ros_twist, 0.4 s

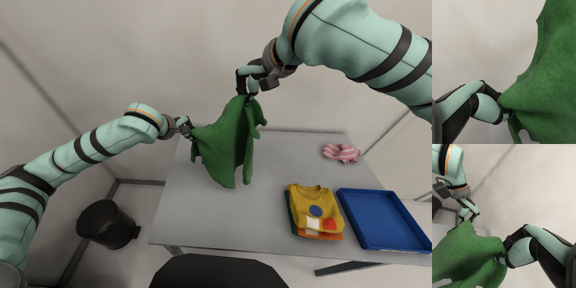R 450 -36 457, 14 0 -99, 76 64 10, 0, tips 13 33 105, 19 43 105, 3 40 105. L 462 108 304, 10 -41 -91, -99 -6 -9, 0, tips 14 -32 105, 22 -40 105, 2 -38 106. Base. Camera 95 7 672, 68 6 -73, 8 -100 0

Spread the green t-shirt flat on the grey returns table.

right_twist: {linear: {x: -0.019, y: 0.013, z: -0.021}, angular: {x: 0.05, y: 0.04, z: -0.39}}
right_gripper: {position: 0.000}
right_thumb: {thumb_x: 0.000, thumb_y: 0.000, thumb_z: 0.000}
right_index: {index_x: 0.000, index_y: 0.000, index_z: 0.000}
right_middle: {middle_x: 0.000, middle_y: 0.000, middle_z: 0.000}
left_twist: {linear: {x: 0.054, y: 0.086, z: 0.092}, angular: {x: 0.43, y: -0.06, z: -0.27}}
left_gripper: {position: 0.000}
left_thumb: {thumb_x: 0.000, thumb_y: 0.000, thumb_z: 0.000}
left_index: {index_x: 0.000, index_y: 0.000, index_z: 0.000}
left_middle: {middle_x: 0.000, middle_y: 0.000, middle_z: 0.000}
cmd_vel: {linear: {x: 0.000, y: 0.000}, angular: {z: 0.000}}
